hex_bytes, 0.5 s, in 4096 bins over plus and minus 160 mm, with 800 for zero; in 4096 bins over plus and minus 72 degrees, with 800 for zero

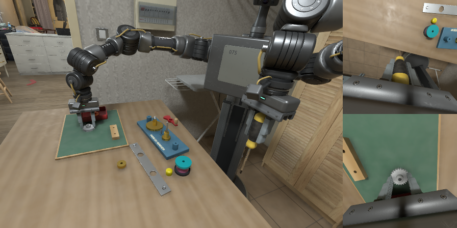R -342 428 648, 0 100 0, -92 0 -40, 38. L 240 238 366, 0 100 0, -41 0 91, 29. Base. Camera 462, 4 47 88, 100 -8 0

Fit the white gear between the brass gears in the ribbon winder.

800800800800800800FFF800800800800800800FED800800800
